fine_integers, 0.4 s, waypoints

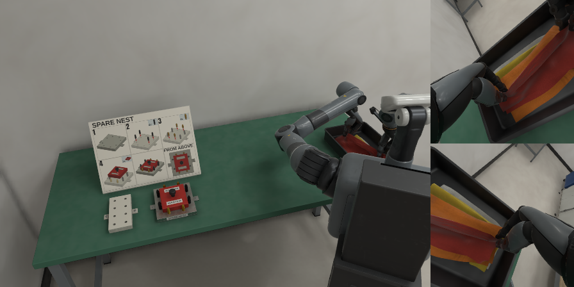R 498 -1 890, -20 29 -94, 57 -74 -35, 0, tips 15 33 124, 23 46 123, 6 44 66, -13 42 59. L 623 151 876, -23 27 -94, -58 73 35, 0, tips 13 -41 124, 24 -52 125, 6 -45 63, -14 -43 56. Base. Camera -802 129 1778, 73 36 -58, 41 -91 -6
49836,-77,89011,-26479,-8937,1334,0,1460,3335,12440,2338,4592,12324,560,4408,6613,-1341,4183,5910,62323,15141,87568,9786,-28015,-5054,0,1303,-4092,12366,2391,-5210,12532,560,-4529,6319,-1354,-4252,5614,0,0,0

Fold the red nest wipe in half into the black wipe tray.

50427,-830,88046,-26756,-9025,1234,92,1725,4424,12142,2248,4208,12180,560,4408,6624,-1343,4181,5921,62753,14617,87146,9752,-28173,-4658,0,1792,-5525,11824,2245,-3709,11903,560,-4427,6444,-1340,-4238,5645,2,0,2
